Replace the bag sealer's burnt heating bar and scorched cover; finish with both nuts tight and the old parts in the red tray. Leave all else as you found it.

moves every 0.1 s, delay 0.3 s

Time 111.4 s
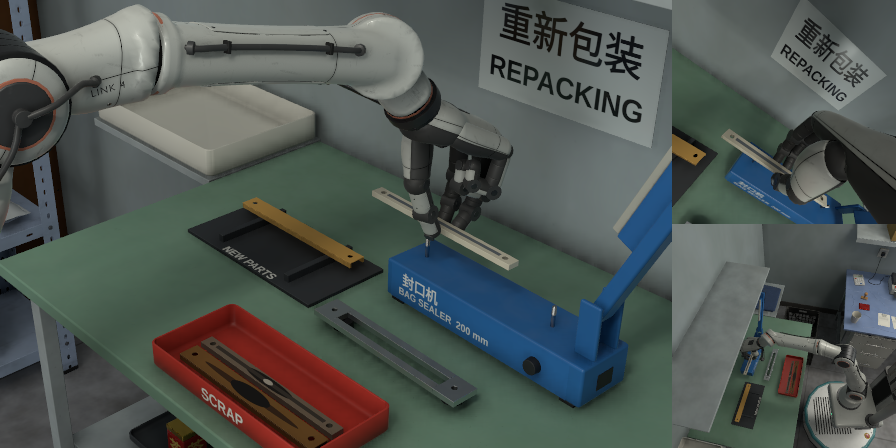C529 R537663549502600501576498565013t521548676i534582678m509583678r485561580l469560572e427589465

R510521493
R502522498
R499517499
R498509499
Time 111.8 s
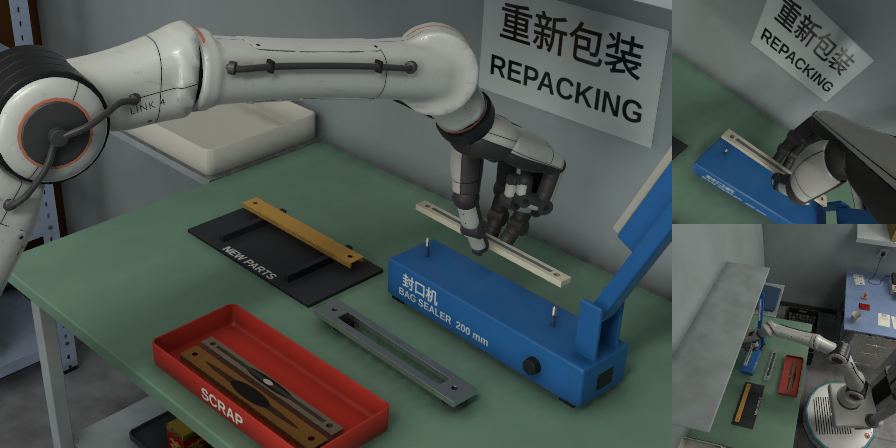C529 R549665542502600501576498564013t521548676i534582678m509583678r485561580l469560572e435593465

R498503500
hold
hold
hold
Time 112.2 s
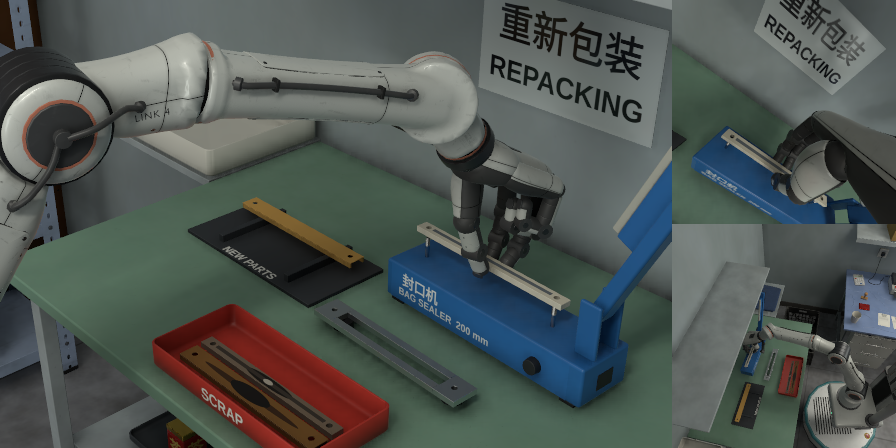C529 R549672542502600501577497564013t521548676i534582678m509583678r485561580l469560572e436594465

hold
hold
Rt500511497
hold
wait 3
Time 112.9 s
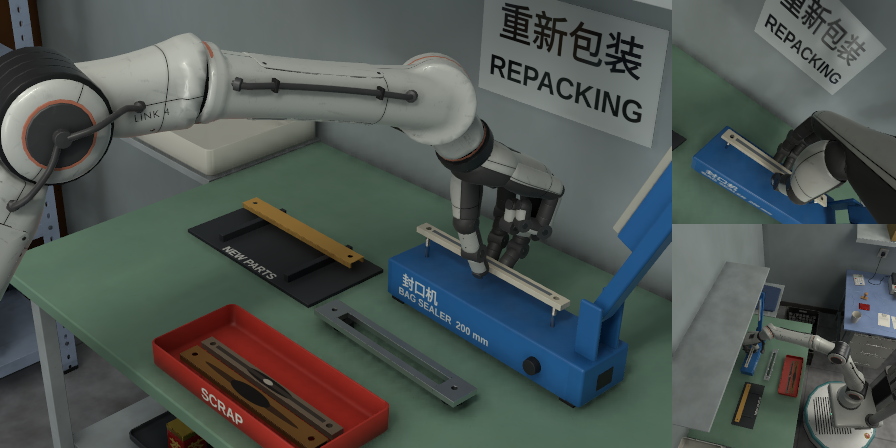C529 R549672542502600501577497564013t521548676i534582678m509583678r485561580l469560572e436594466

R499498500
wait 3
R498499499500501500500
R498498499500502500500
R498498499
R499500499
R499505500499500499500
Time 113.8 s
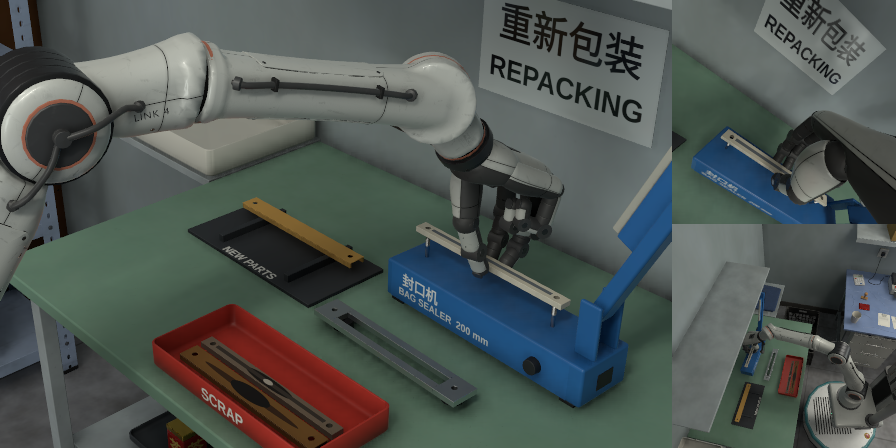C529 R549672542502600501577497564013t521548676i534582678m509583678r485561580l469560572e436593466

R499508500
R498506500499500499500
hold
hold
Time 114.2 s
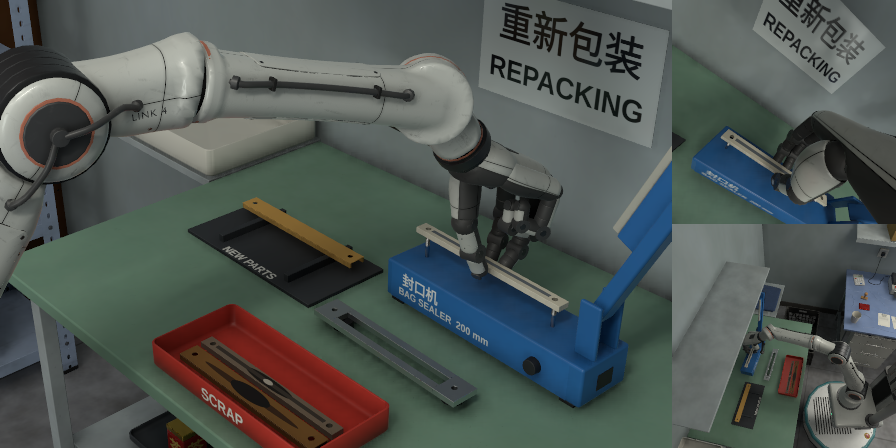C529 R549673542503600501578497563013t521548676i534582678m509582678r485561580l469560572e436593466

hold
hold
R499500499
R499497498500499500500
hold
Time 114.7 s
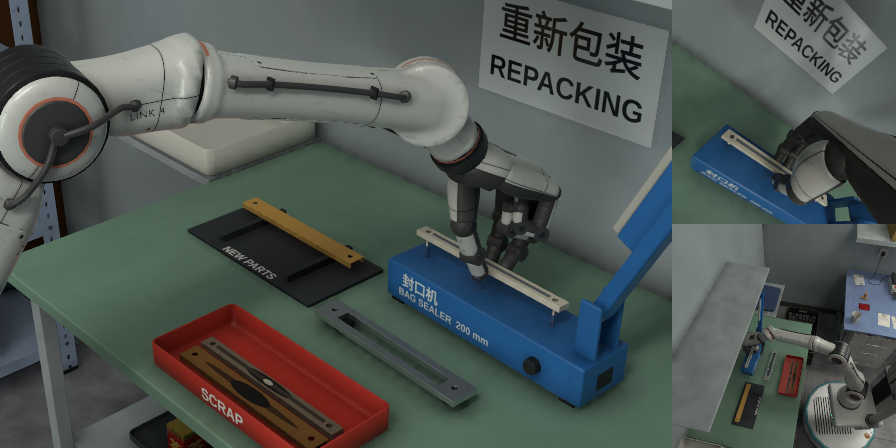C529 R549673542504600500578497563013t521548676i534582678m509582678r485561580l469560572e435593466

R499498499
R499501500
R499504499
R499504499
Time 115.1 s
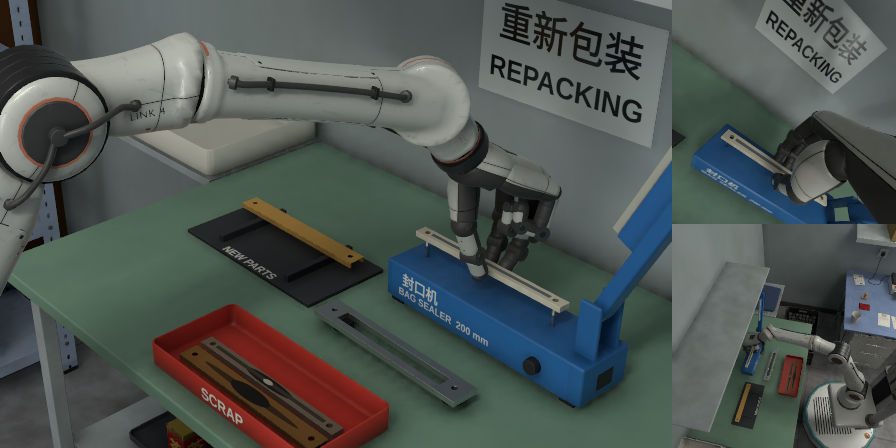C529 R549673541504600500577497563013t521548676i534582678m509583678r485561580l469560572e435593466

hold
hold
R499498500
hold
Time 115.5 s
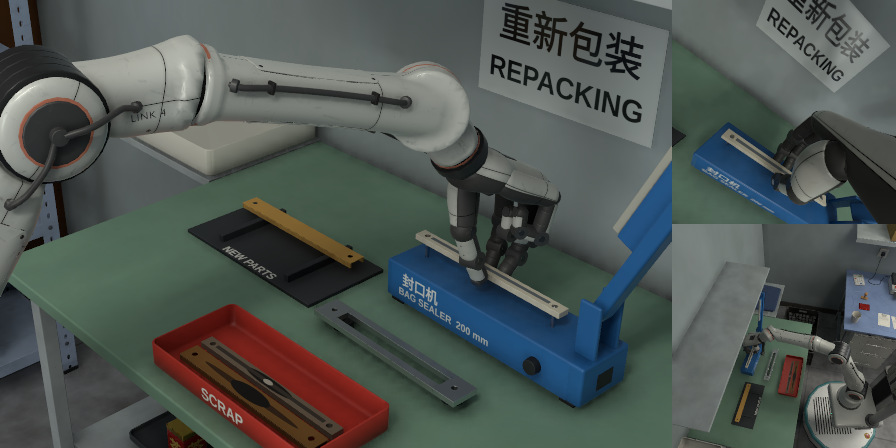C529 R549674541504600500577497563013t521548676i534582678m509583678r485561580l469560572e435593466

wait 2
R499503499
R499507499
R499508499
R499505499
R499503500
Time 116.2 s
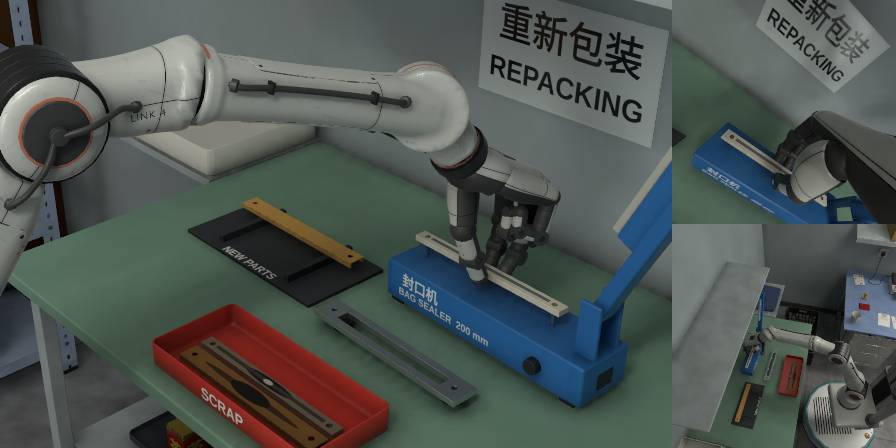C529 R549675541504600500577497563013t521548676i534582678m509583678r485561580l469560572e436593466

hold
hold
hold
Rt501508498i499497499
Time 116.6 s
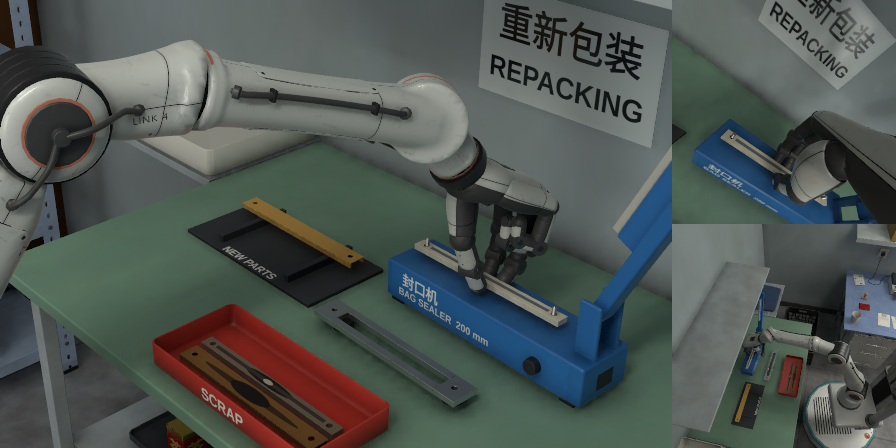C529 R549678541504600500577497563013t521548676i534582678m509583678r485561580l469560572e436594466

Rt500503499i500499499m500498499
Rt500499500i500501500m500501500
Rt500499500i500501500m500502500
R499499499t500498500i500502500m500502500
Rt500498500i500502500m500502500
Rt500494500i500507500m500507500r500499502l500499502
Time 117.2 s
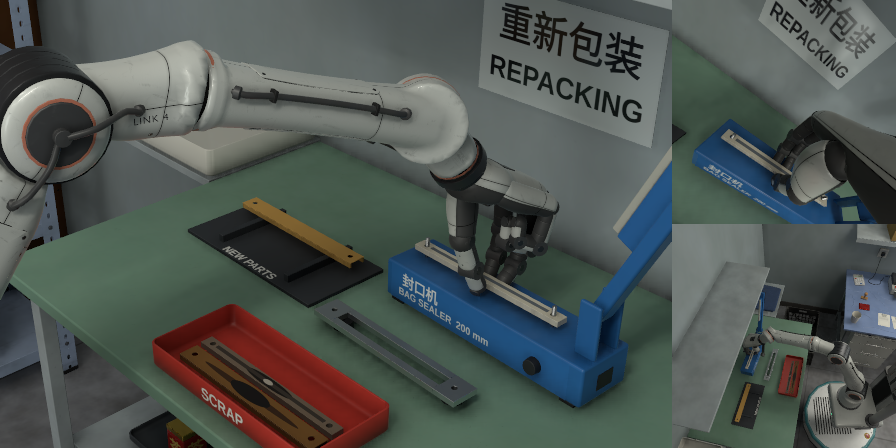C529 R549678541504600500577497563016t521546676i534583678m509584678r485561580l469560572e436594466

Rt500493500i500508500m500508500r500500505l500500504
Rr500498505l500498505
Rt501497500r501495506l502497508
Rr500497506
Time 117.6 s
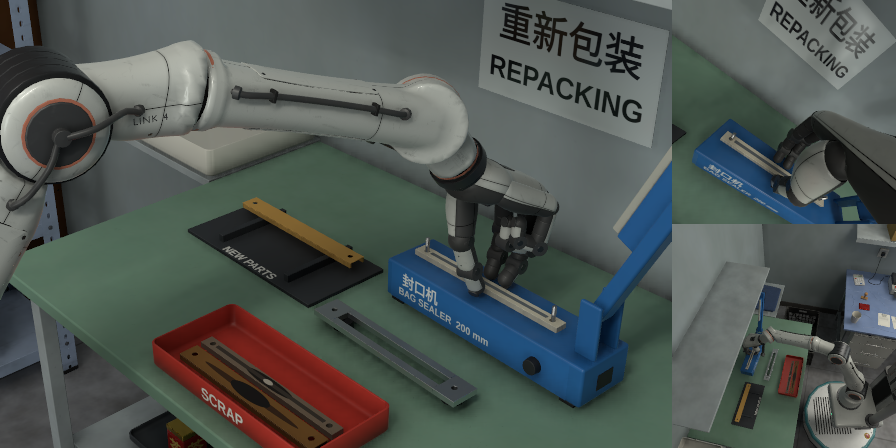C529 R549678541504600500577497563022t521544676i534587678m509587678r485561580l469559573e436593466

Rr500498505l501499505
hold
Rr500500503l500500502
hold
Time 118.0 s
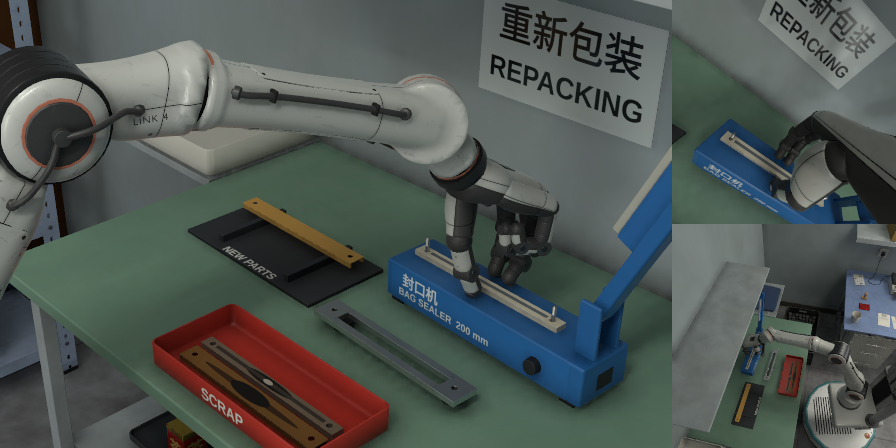C529 R549678541504600500577497563033t521538676i534593678m509593678r486556588l470556581e436594466

R499497500t500496500i500504500m500504500r500501502
R499489500i500505500m500505500r500501502
R499480500
R496472502t500499500
R491470507
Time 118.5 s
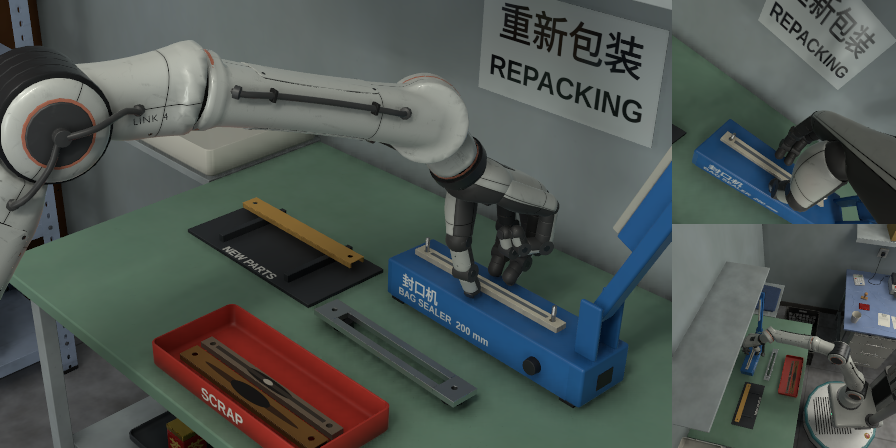C529 R549677541504600500577497563037t521536676i534595678m509595678r486557593l469556584e436594466

R478478518t500501500
R466491529
R458499536500499500500
R455502539
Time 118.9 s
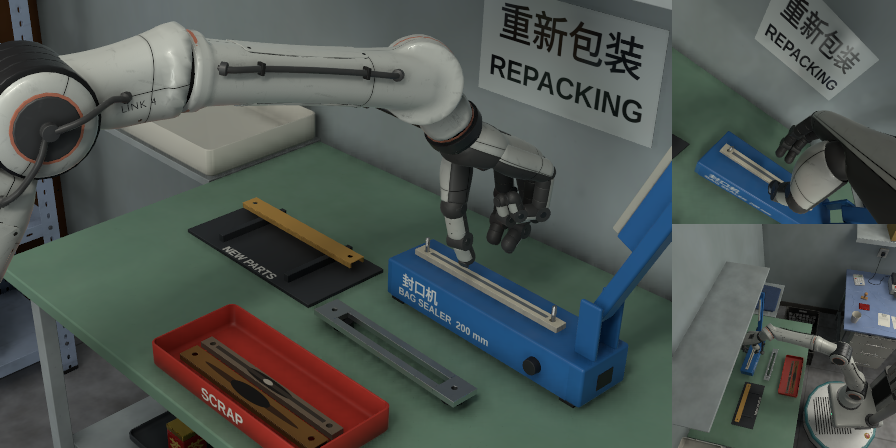C529 R546666544504600500577496563042t521534676i534598678m509598678r486557594l469556584e433592465

R453502540500499501500
R453502540500499501500
R453502540501499501500
R453502541
